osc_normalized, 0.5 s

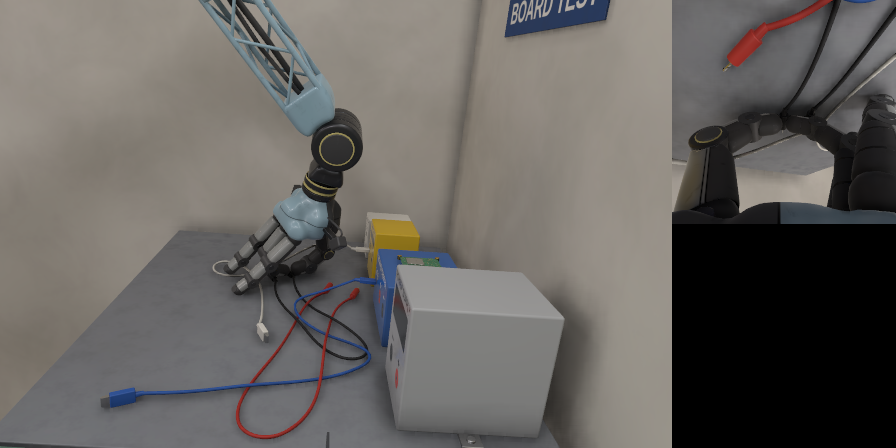R 851 28 10, -8 34 -94, -100 -1 8, 4, tips 0 -15 158, 30 112 168, 0 12 160, -30 103 173. Camera 413 -744 378, 55 79 -29, 83 -55 7

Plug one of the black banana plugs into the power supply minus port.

[-0.002, 0.004, 0.105, 0.000, 0.000, 0.000, 1.00, 0.000, 0.044, -0.025, 0.000, -0.001, 0.007, 0.000, -0.075, -0.044, 0.000, -0.019, 0.017]
